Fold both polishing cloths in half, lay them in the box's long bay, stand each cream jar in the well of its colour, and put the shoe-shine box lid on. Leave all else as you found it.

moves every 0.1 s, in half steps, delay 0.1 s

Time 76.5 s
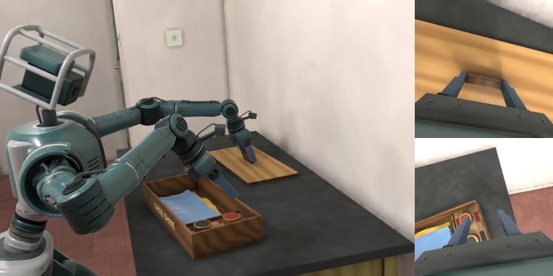C515 R502608527558580515524500403061e432584457 L530644702532594512532501405075e438587685

R498482449 L500498500
R499490475
hold
R502500499
hold
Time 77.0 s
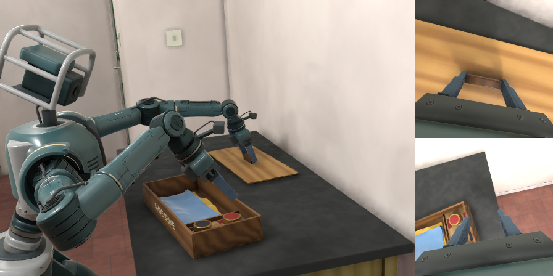C515 R502604515558580513522500402061e425587454 L530644702532594512532501405075e438587685

hold
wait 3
L499496503
hold
hold
hold
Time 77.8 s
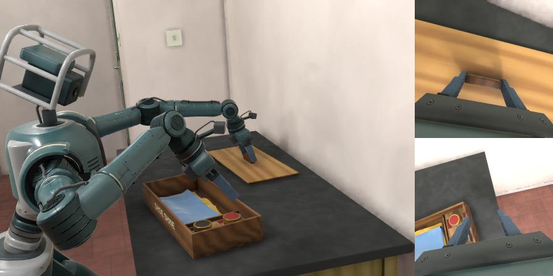C515 R502604515558580513522500402061e426587454 L530644703532594512532501405075e438587686

L501470497
L501442497e498468494
L501418497
L497410499
L494408490
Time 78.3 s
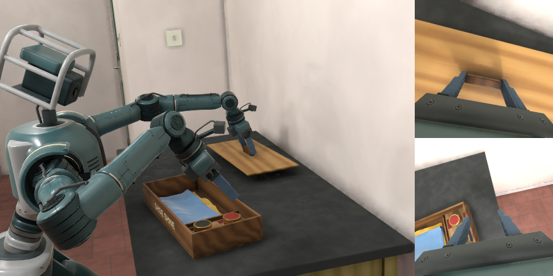C515 R502604515558580513522500402061e426587454 L530634702532594512532501405075e438582684

L490416474
L477442447e470454518
L465468421500498500500e460456528
L456490408500498500500e462466530
L455498401e469474520
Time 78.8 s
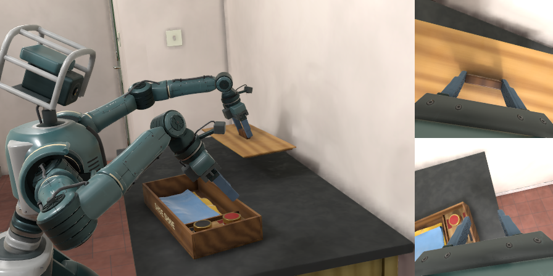C515 R502604515558580513522500402061e426587454 L525616692532594512533501405075e433571687

L455502400e478476511
L455502400500498500500e487478501
L455502400e493478494
L457502401e498480490
L457502401498500501500e506480483
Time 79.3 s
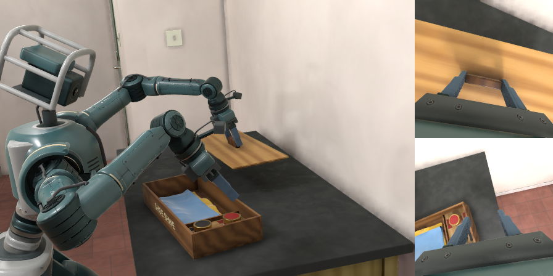C515 R502604515558580513522500402061e426587454 L513617662533594513534501406075e428563688

L457502399498498501500e510478475
L457502399500498500500e514478469
L457500401e517480466
L458500403500500500500e519480460
L458500403e521480453
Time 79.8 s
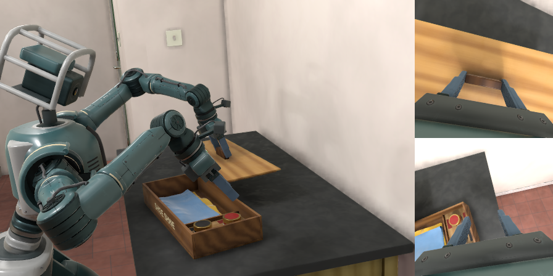C515 R502604515558580513522500402061e426587454 L501618635532594513536501407075e431557680

L458500403500498500500e522480446
L457500401e523480442
L457500401e521482438
L458500403500500500500e521484432
L458500403e519486428
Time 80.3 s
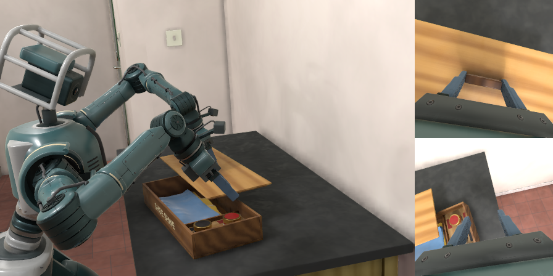C515 R502604515558580513522500402061e426587454 L491618611532594513537500407075e436553668

L460500402500498500500e516488425
L462504407e514492424
L464508417e510496432
L477520447499500498500
L489530476
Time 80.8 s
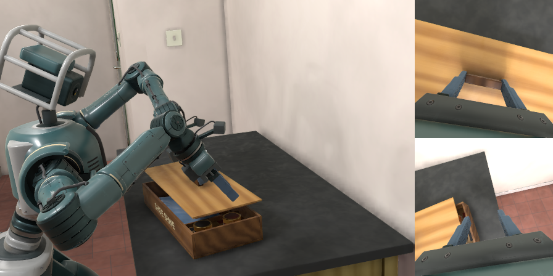C515 R502604515558580513522500402061e426587454 L480620586531594514539501408075e440551648

L498522494
L499506498
hold
hold
hold
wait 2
